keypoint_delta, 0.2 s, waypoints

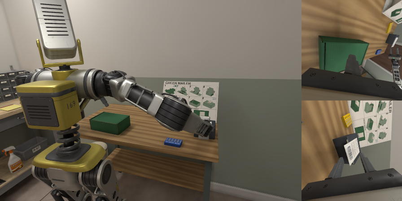R 277 421 800, 32 42 85, 15 -91 40, 50. L -338 369 1108, 53 81 -26, 73 -59 -35, 0. Base. Camera 519, -1 30 95, 100 5 0

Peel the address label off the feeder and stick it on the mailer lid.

R506509519500500499500500499 L500500501 B500500500
